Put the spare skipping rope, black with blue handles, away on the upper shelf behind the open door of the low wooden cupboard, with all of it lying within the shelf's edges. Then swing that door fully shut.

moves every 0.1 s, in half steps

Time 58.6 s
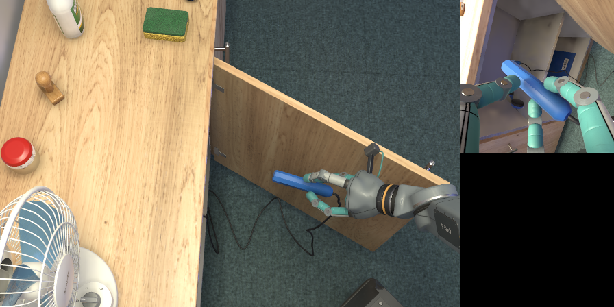C568 R547775339425556535551583476031t500468646i518508650m482507650e594675271

R502546499e502550499
R500548500e500550500
R500546500e500550497
R500550500e500552500
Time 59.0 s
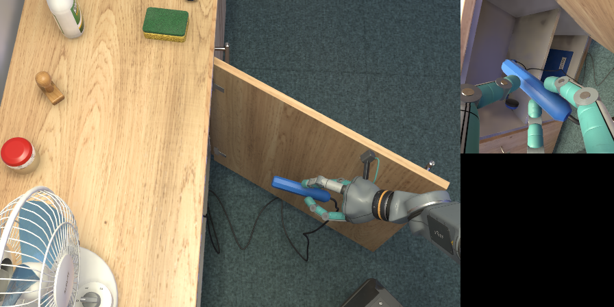C568 R547783339425556535551583476031t500468646i518508650m482507650e594684271

R500548500e500552500
R500550500e501552502
R500548500e500550500
R500548500e500550500
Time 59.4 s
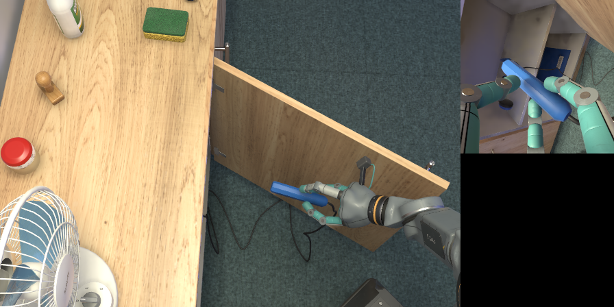C568 R547792339425556535551583476031t500468646i518508650m482507650e594693271

R500548500e500550500
R500546500e502550499
R500542500e500548494
R500534500e501544489
